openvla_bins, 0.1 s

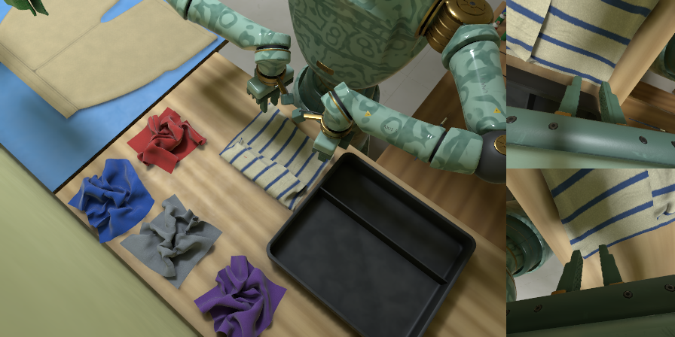R 42 -170 1039, 0 41 91, -79 56 -26, 25. L 181 -42 983, 0 41 91, 49 -79 35, 27. Base. Camera 933, 1 -41 -91

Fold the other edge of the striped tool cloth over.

130 127 131 128 124 118 57 129 127 131 128 132 138 62 128 128 128
